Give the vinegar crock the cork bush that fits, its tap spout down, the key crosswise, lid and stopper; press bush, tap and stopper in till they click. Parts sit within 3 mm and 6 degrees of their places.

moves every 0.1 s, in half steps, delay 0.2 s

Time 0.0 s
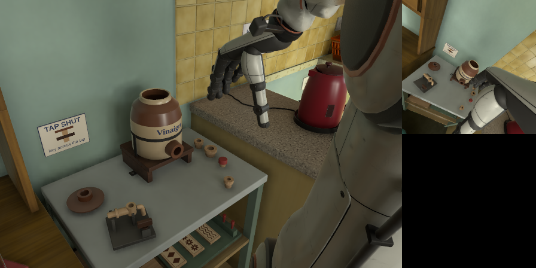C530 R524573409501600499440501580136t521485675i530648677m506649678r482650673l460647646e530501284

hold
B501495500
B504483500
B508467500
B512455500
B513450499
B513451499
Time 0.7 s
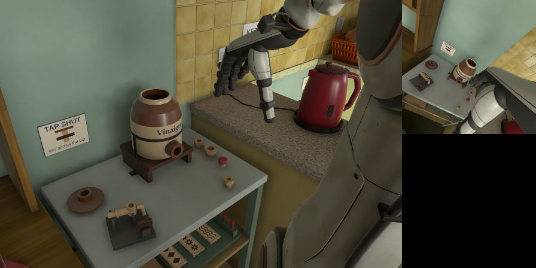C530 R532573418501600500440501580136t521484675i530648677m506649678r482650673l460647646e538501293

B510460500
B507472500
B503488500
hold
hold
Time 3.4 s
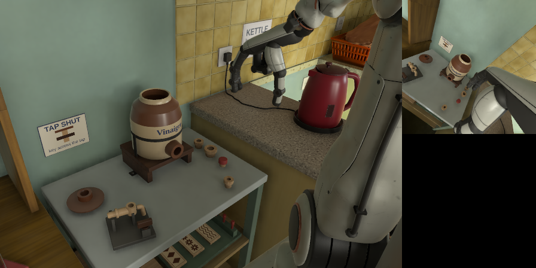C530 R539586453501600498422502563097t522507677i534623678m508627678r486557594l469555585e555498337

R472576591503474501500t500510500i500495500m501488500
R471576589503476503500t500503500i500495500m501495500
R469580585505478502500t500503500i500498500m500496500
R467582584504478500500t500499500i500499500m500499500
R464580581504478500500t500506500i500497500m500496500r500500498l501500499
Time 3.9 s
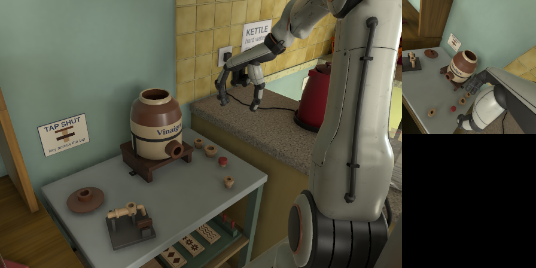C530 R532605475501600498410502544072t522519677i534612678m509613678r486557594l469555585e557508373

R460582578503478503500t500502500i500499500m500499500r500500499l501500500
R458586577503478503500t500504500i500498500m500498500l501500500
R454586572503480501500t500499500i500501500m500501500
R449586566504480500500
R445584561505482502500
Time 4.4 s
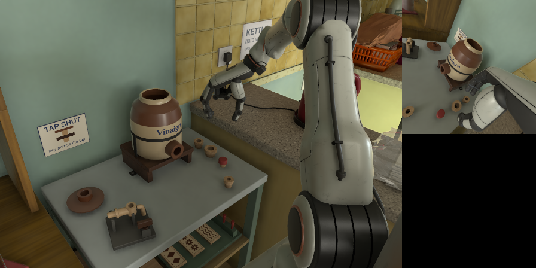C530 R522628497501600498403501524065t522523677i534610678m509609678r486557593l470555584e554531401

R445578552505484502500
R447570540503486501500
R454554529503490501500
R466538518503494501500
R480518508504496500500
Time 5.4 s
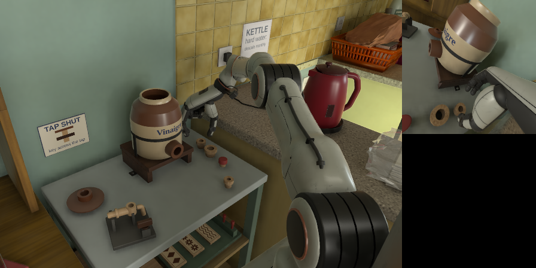C530 R504654513501600499400501506067t522522677i534611678m509611678r486557593l470555584e546564417

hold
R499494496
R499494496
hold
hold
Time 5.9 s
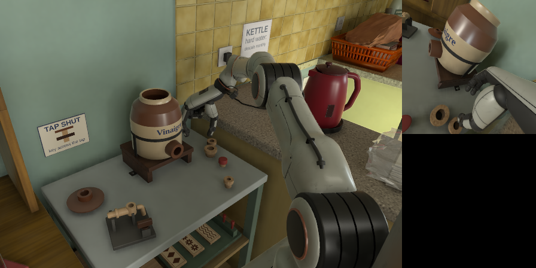C530 R504654513500600499400500506067t522522677i534611678m509611678r486557593l470555584e546564417

R515490494507498501500
R531486492515494500500
R549488487525490499500
R554502485528490500500
R551510486523492499500
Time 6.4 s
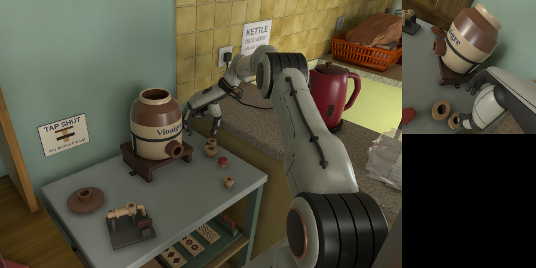C530 R511652513500599513400500500067t522522677i534611678m509611678r486557593l470555584e549553414

R539516491514494499500
R519510493
hold
R499496498500500500500
R499498498
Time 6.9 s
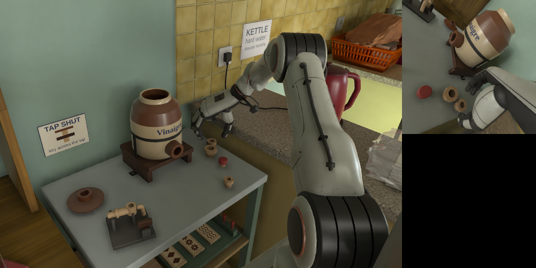C530 R518654512499598522400500497068t522522677i534611678m509611678r486557593l470555584e553545410

hold
hold
hold
R501498497
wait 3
R499522503t500505500i500495500m500495500
R499544509
R499546509t500505500i500495500m500495500
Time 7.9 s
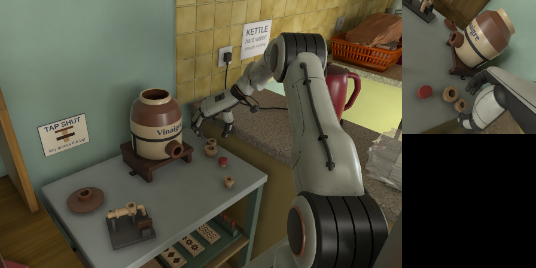C530 R518658512500598522400500497062t522524677i534608678m509608678r486557593l470555584e553547411

R499530507t500504500i500495500m500495500
R500512500t500504500i500495500m500495500
Rt499504500i500495500m500495500
Rt499504500i500495500m500495500
R500498500t500504500i500495500m500495500
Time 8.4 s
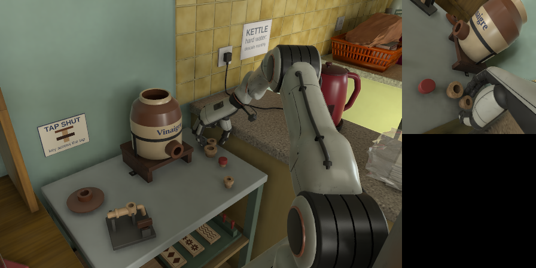C530 R518664513499598522400500497048t521531677i534600678m509600678r486557593l470555584e553552414

Rt500505500i500494500m500495500
R499498498t500505500i500494500m500495500
Rt500505500i500494500m500495500
Rt500505500i500494500m500495500
Rt500500499i500499500m500495500
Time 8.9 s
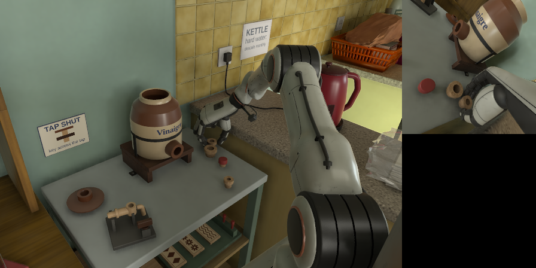C530 R518664514499598522400500497034t521537677i534591679m509592678r486557593l470555584e552552414

Rt500506499i500497499m500498499
R501492497t501516496i499493497m500495497r500501497l500501497
R501482497t502525494i498489497m499492496r500500496l501500496
R499464498t502523494m499491496r500500496l501501496
R499456498i498489497r500500496l501501496
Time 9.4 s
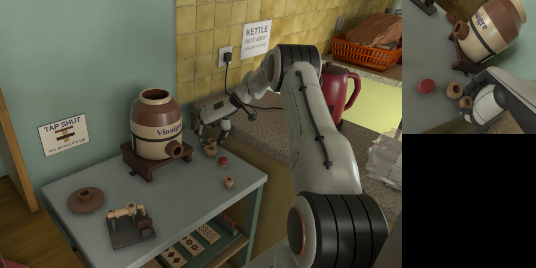C530 R518662514499597522400500497031t521538676i534590678m509590678r486557591l470556582e553551413

R499466498i498488496r500501496
Rr500501496l500501497
Rt502524493i498487496m500490496r500501496l500501497
R499498498r500501496l500501497
R499494496500502500500r500501496l500501497
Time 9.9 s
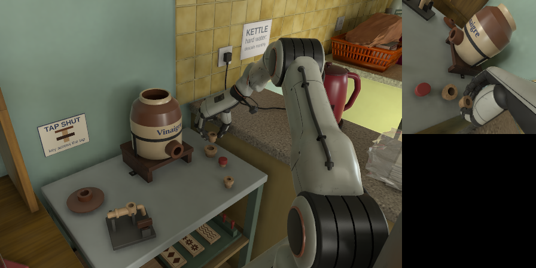C530 R518657514499598522400500497030t521539676i533590678m509590677r486558585l469558576e553549412

R497488493495508504500r500501497l500501497
R495480487490516508500
R494472479484526513500r499502499
R493466471477534518500
R493466466474540521500
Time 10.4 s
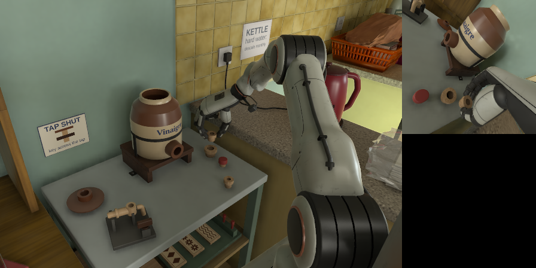C530 R516652510495599513401493512030t521539676i533590678m509590677r486560580l469559572e553545410

R495470465470542523500t503525493m500489496r500502499
R497474465468542523500
R499478466468542523500
R499480466468542523500
R500484468467540524500
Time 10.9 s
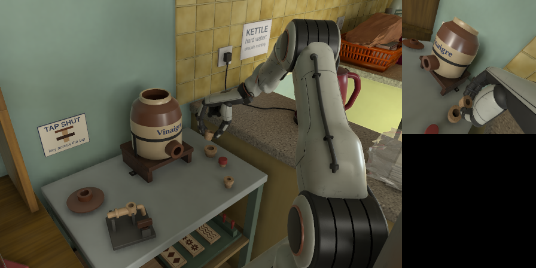C530 R515646501477597493415484550030t521539676i533590678m509590677r486561579l469559572e556536405

R502486467466540522500
R502490467466538522500
R502490467466538522500
R502494467466538522500
R502494467464538523500
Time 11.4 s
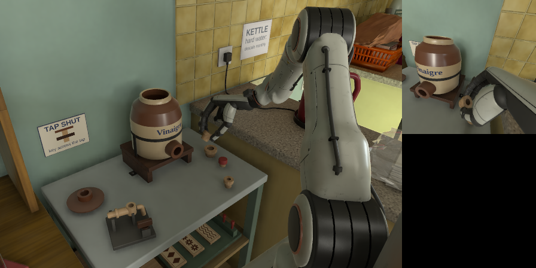C530 R513642492451584477443490582030t521539676i533590678m509590677r486561579l469559572e560531400

R501498465463536521500
R502498467463536521500
R502498467463536521500
R499500466464536523500
R497502467464536523500
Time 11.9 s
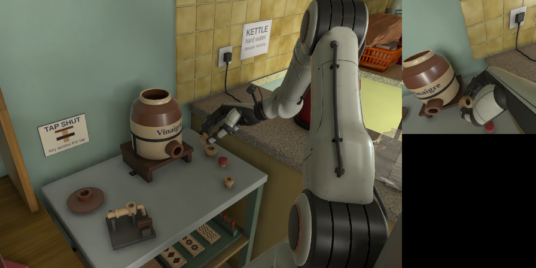C530 R512640482424560474479516597030t521539676i533590678m509590677r486561579l469559572e562526396

R497504465461536522500
R497502467463536521500
R497504465461534522500
R495504465462534524500
R492506464462534524500t502522494m499491497
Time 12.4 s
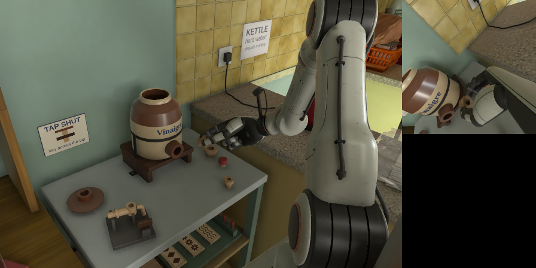C530 R511640475408536485503545589030t521539676i533590678m509590677r486561579l469559572e562522392

R490506465461534522500t503525493m499489496
R489506466461534522500t502522494m499490497
R486508465461534522500t503525493m500489496
R484508465463534521500
R481508464461534522500
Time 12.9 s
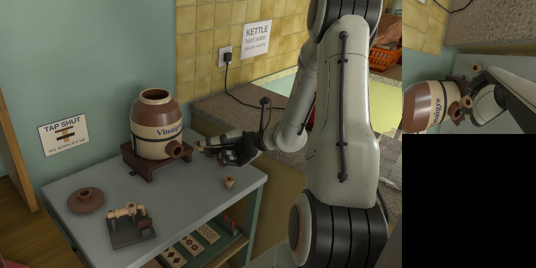C530 R507641466401513512517578560030t521539676i533590678m509590678r486561579l469559572e560518388

R479508463460534524500t502525493
R476508467462534524500
R473510470461532522500
R469510471461532522500
R468510474467528520500
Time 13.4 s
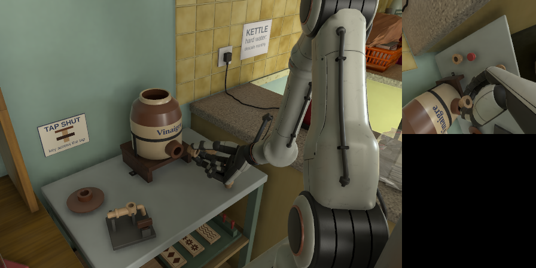C530 R501643459409502541512597522030t521539676i533590678m509590678r486561579l469559572e554515384

R470508478473524517500
R477506486479518513500t502522494i499488496m499491496
R486504491486512508500t502517495i499490497m499493497
R494500496493506503500t502517496
R499498496496502501500
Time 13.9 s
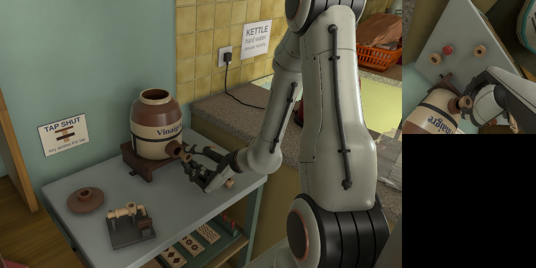C530 R495645456419501558501600500030t521538676i534590678m509590677r486561579l469559572e548513381

hold
hold
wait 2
R503500501
R501500502
hold
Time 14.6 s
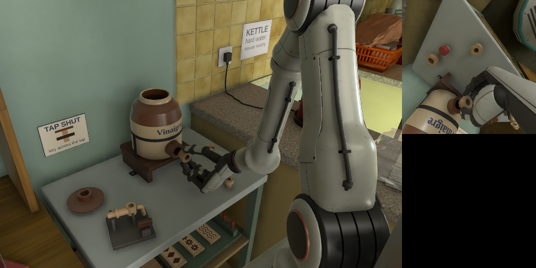C530 R495645456419502558501600499030t521538676i534590678m508590677r486561579l469559572e548513381

hold
hold
R493498505
R485498510503500501500
R486498512
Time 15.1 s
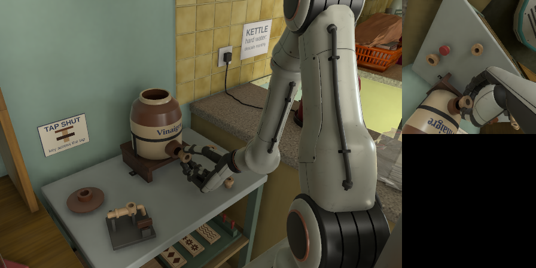C530 R494645457419501558501600499030t521538676i534590678m508590677r486561579l469559572e548513381

R489500511
R489498511
R487498512
R488498513
R491498510
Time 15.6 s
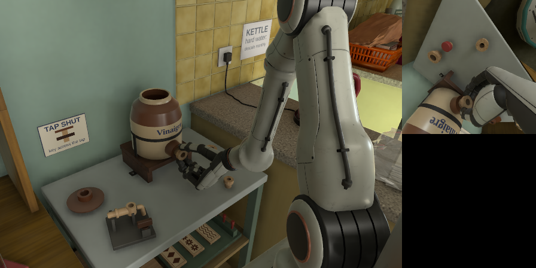C530 R491645461419501558501600500030t521538676i534590678m508590677r486561579l469559572e546515383

R495498504
Rt502521495i498489497m500492497
Rt502523494i498488497m500491497
Rt502525493i498487496m500490496
Rt501519495i498490497m500492497
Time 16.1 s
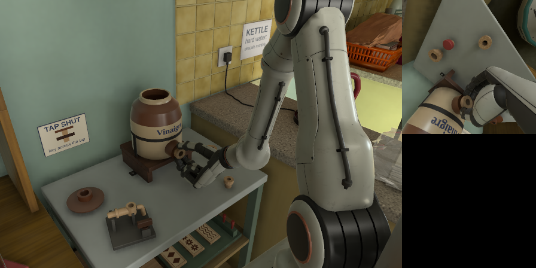C530 R490645462419501558501600500030t521539676i534590678m509590677r486561579l469559572e545515383

Rt501506499i499497499m500497499
Rt500499500i500501500m500501500
Rt500499500i500502500
Rt500499500i500502500m500502500
Rt500499500i500503500m500503500
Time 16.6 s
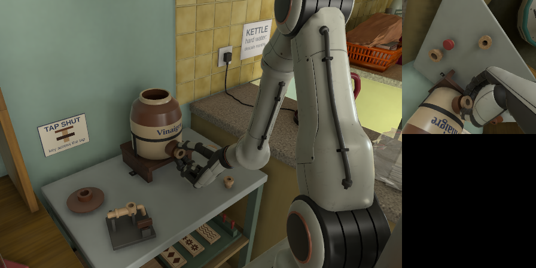C530 R490645462419501558501600500034t521536677i534591678m509591678r486561579l469559572e545515383

Rt501495500i500509501m500507500r500499502l500499502
Rt501492500i500513501m500509500r500500505
Rt500496500i500512500r500499506l501497507
Ri500504500r500495507l501499505
R505498496t500502500i500499500r500496506l502497505
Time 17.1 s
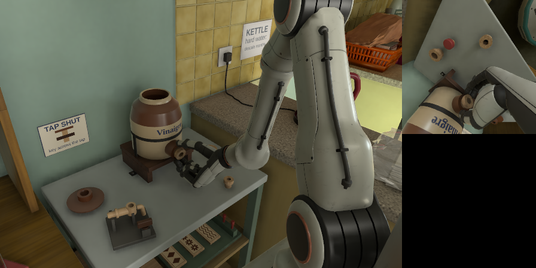C530 R490645462419501558501600500052t521529677i534604678m509601678r486561584l469557576e545515383

R522498478i500497500r500499506l501498504
R536496460500502500500r500501505l501499504
R523480467501512502500r500500503
R503464486501522502500l500501502
R487458499500526500500
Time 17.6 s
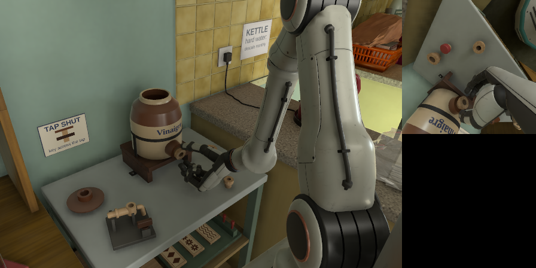C530 R495643457421500561500600500049t521531677i534602678m509602678r486557593l470555583e547512379

R484462504500526500500
R482476509501518502500
R482492514
R482498520
R481498523
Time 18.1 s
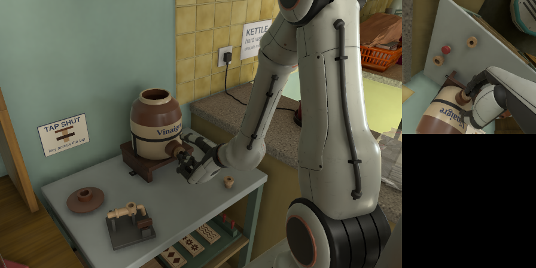C530 R491637459433501574500600500048t521531677i533600677m509600677r486557594l470555584e542507370

R475494529m500503501
R471492535i500505502
R471490535m500507503
Ri501509503m501508504
Ri501510503m501510504
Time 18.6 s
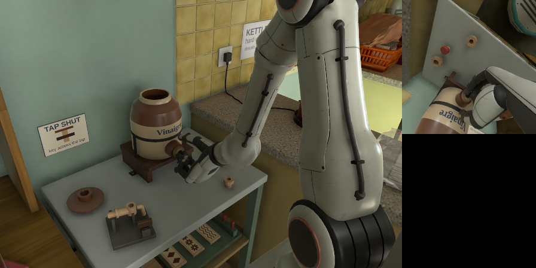C530 R491638460434504575503600497044t521531677i533596676m508596675r486557594l470555584e541508370

Ri501512504m501511505
R475488529i501513504m501512505
R493488509i501514504m501513505
R508492488509496505500i501515504m501514505
R500496474501492504500i501512502
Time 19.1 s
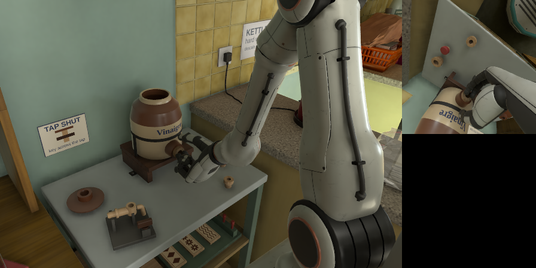C530 R492636459433503574502600498050t521531677i534603679m509603679r486557593l470555584e542507368

R485498463496486501500i500499500m500503501
R471494454495476498500i500492498m499494498
R463494444496466495500m499492497
R462496442495458493500i500496499
R464498448496456491500m500497499
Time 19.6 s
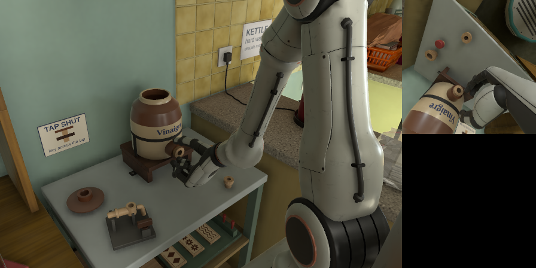C530 R484636446420507559505600495051t521531677i534603679m509604679r486557594l470555584e544505364

R470498456499454487500
R472498462500452485500
R474498467503452480500
R476498471506452476500
R477498475509452475500
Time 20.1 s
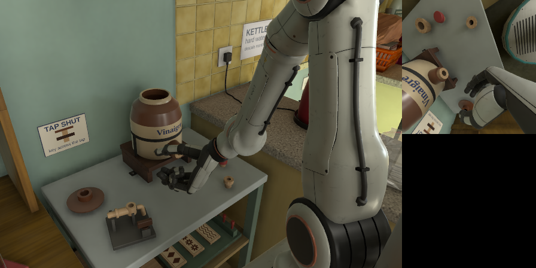C530 R475636433405521522521598499050t521531677i534602679m509602678r486557593l470555584e545504361

R478498477510452472500
R477498479513452469500
R477496481517452467500
R478496483520454468500
R478498483522454468500
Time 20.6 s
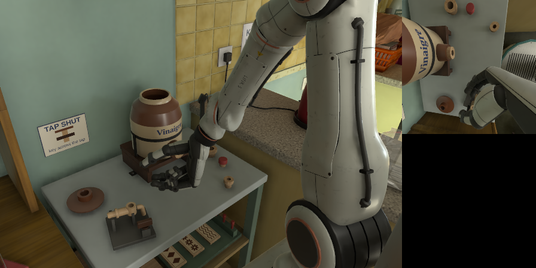C530 R470637426411543488540589521050t521531677i534602679m509602678r486557593l470555584e542503358

R478498483522454470500
R479498485525456471500
R479498485527458470500
R480500482527458470500
R480500482528458472500
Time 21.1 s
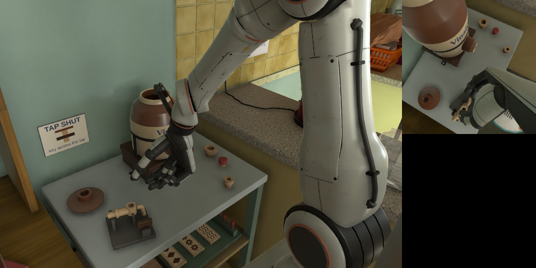C530 R466639420441574468546564561050t521531677i534602679m509602678r486557593l470555584e538503355

R481504480528458474500
R481504480531458475500
R481506480531456475500
R484506481532456477500
R483508479530456479500
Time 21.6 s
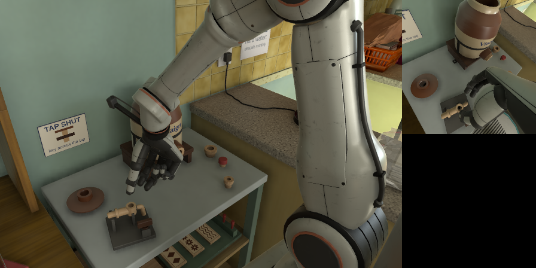C530 R462641416474593474527533591050t521531677i534602679m509602678r486557593l470555584e533502350

R483510479531454481500
R485512478531454481500
R487512479526460485500
R489510483520466490500
R494508490515474494500
